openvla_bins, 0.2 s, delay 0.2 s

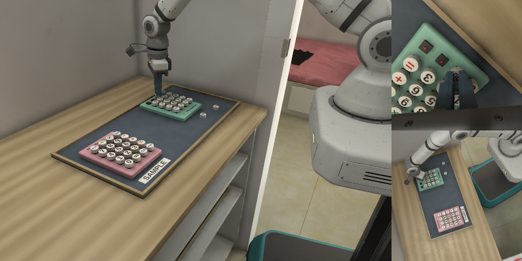R -132 -139 1064, -4 86 51, -32 -49 81, 6. Base. Camera 482, 4 -86 -51

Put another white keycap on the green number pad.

151 131 113 128 131 130 69 128 128 128
